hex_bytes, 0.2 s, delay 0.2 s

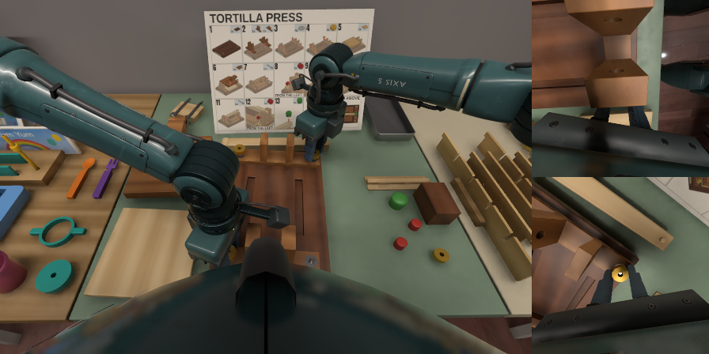R 113 437 432, 0 100 0, 71 0 70, 27. L -66 436 188, 0 100 -1, -35 0 -94, 27. Base. Head 0 51. Camera 504, 0 78 63, 100 0 0

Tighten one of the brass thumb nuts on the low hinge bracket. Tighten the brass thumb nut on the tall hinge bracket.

800800800800802DC9FFE8018008007FB7E3DAAFF8800800800800800
